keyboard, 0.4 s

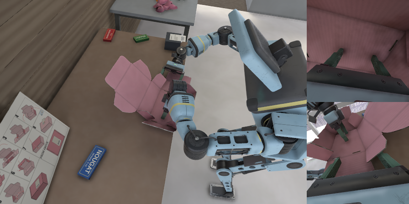R 157 946 968, -37 35 -86, -92 1 40, 108. L 129 966 749, -17 98 6, -32 0 -95, 86. Base. Camera 1762, 5 77 64, 100 -6 0

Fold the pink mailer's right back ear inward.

R> d21 r16 s50 k2 q11 j1 x1
